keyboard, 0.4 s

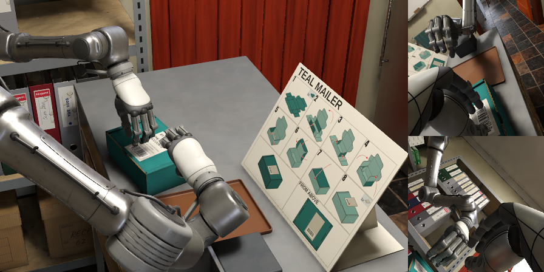R -73 838 1209, -27 40 88, -41 -87 27, 14, tips 16 35 134, 25 65 135, 7 65 135, -11 66 131. L -175 894 1350, 0 100 0, -62 0 78, 25, tips 15 -30 134, 25 -71 135, 6 -72 135, -12 -73 131. Base. Camera 1864, 0 55 83, 100 0 0

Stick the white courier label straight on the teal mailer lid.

R> a1 r1 x1 L> a8 r32 w31
